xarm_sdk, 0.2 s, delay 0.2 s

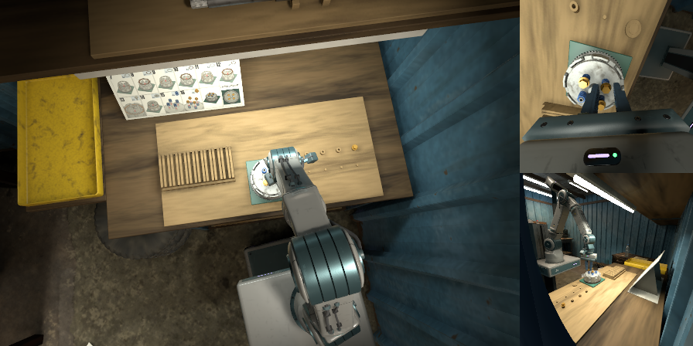R 438 23 119, -2 0 -100, -97 -24 2, 24. Base. Camera 284 122 1128, 18 -5 -98, -23 -97 0
arm.set_servo_cartesian([438.2, 23.0, 119.1, 178.8, 0.0, -76.0])
arm.set_gripper_position(187)
base.move(0.0, 0.0, 0.0)

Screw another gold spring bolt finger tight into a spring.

arm.set_servo_cartesian([438.1, 23.2, 119.1, 179.2, 1.0, -23.4])
